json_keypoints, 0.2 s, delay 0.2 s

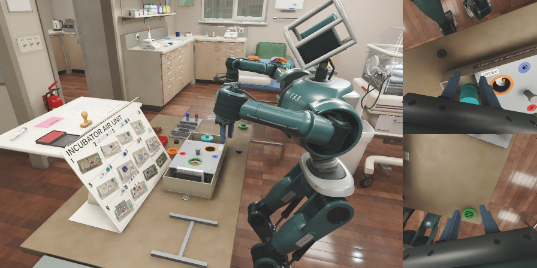R 331 -388 156, 0 0 -100, 35 -94 0, 39. L 348 -61 111, 0 1 -100, 64 77 0, 39. Base. Camera 377 952 630, 7 -89 -45, -100 -9 2
{"right": {"points": [331.2, -388.3, 275.7, 320.7, -359.9, 155.8, 341.6, -415.6, 155.6]}, "left": {"points": [348.5, -61.6, 230.9, 367.2, -38.4, 111.0, 329.4, -83.4, 110.8]}, "base": [0.0, 0.0, 0.000]}

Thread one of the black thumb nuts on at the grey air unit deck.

{"right": {"points": [331.1, -388.5, 275.5, 320.8, -360.1, 155.7, 341.5, -415.9, 155.4]}, "left": {"points": [321.6, -85.0, 216.8, 326.9, -55.6, 96.9, 316.8, -113.5, 96.7]}}
